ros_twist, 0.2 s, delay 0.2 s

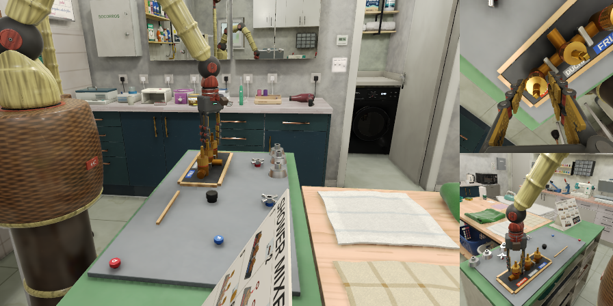R 544 266 970, 0 0 -100, -63 -77 0, 45. Base. Camera 778 -817 1307, -14 93 -33, 99 14 -2

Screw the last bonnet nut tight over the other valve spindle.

twist: {linear: {x: 0.000, y: 0.001, z: 0.001}, angular: {x: 0.00, y: 0.01, z: 1.92}}
gripper: {position: 0.027}
cmd_vel: {linear: {x: 0.000, y: 0.000}, angular: {z: 0.00}}
